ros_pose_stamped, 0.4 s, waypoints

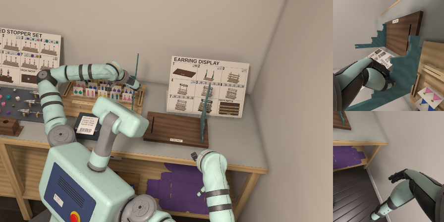R 358 -350 195, -23 13 -97, 84 -48 -26, 81, tips 13 -10 103, 18 89 104, 3 90 105. L 609 282 169, 52 40 -76, -51 85 10, 0, tips 14 -34 104, 18 -49 105, 2 -46 106. Base. Camera -275 -558 1089, 62 44 -65, 65 -75 11
right_pose: {position: {x: 0.3579, y: -0.3504, z: 0.1950}, orientation: {x: -0.857, y: -0.498, z: 0.067, w: 0.114}}
right_gripper: {position: 0.0806}
right_thumb: {thumb_x: 0.0126, thumb_y: -0.0104, thumb_z: 0.1033}
right_index: {index_x: 0.0178, index_y: 0.0890, index_z: 0.1043}
right_middle: {middle_x: 0.0034, middle_y: 0.0896, middle_z: 0.1053}
left_pose: {position: {x: 0.6088, y: 0.2820, z: 0.1692}, orientation: {x: -0.232, y: 0.909, z: 0.137, w: 0.318}}
left_gripper: {position: 0.0005}
left_thumb: {thumb_x: 0.0135, thumb_y: -0.0342, thumb_z: 0.1041}
left_index: {index_x: 0.0176, index_y: -0.0486, index_z: 0.1052}
left_middle: {middle_x: 0.0025, middle_y: -0.0460, middle_z: 0.1056}
base: {forward: 0.0000, left: 0.0000, turn_left: 0.000}

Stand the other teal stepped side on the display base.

right_pose: {position: {x: 0.3579, y: -0.3506, z: 0.1949}, orientation: {x: -0.857, y: -0.498, z: 0.067, w: 0.114}}
left_pose: {position: {x: 0.6373, y: 0.1976, z: 0.1342}, orientation: {x: -0.216, y: 0.910, z: 0.142, w: 0.324}}
left_gripper: {position: 0.0000}
left_thumb: {thumb_x: 0.0138, thumb_y: -0.0487, thumb_z: 0.0981}
left_index: {index_x: 0.0172, index_y: -0.0403, index_z: 0.1021}
left_middle: {middle_x: 0.0033, middle_y: -0.0399, middle_z: 0.1027}
base: {forward: -0.0001, left: 0.0000, turn_left: 0.000}
